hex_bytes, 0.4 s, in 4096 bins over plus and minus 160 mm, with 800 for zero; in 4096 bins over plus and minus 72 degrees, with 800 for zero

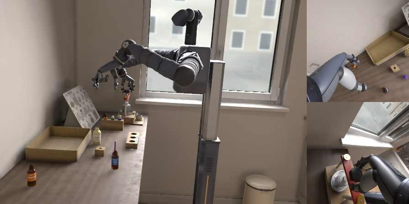R -175 441 2295, 0 100 0, 73 0 68, 57, tips 15 11 124, 24 82 125, 6 82 126, -10 41 61, -22 40 55. L -213 268 1464, 0 100 0, 100 0 2, 73, tips 15 -3 125, 24 -91 126, 7 -91 125, -10 -40 66, -22 -39 59. Base. Camera 682, 1 22 98, 100 -6 0

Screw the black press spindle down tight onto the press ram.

8078047FE7F78003D668280080080080080080080080080080180180D7F580A8028008008008008008003C2800800800800800800800800800800800800800800800800800800
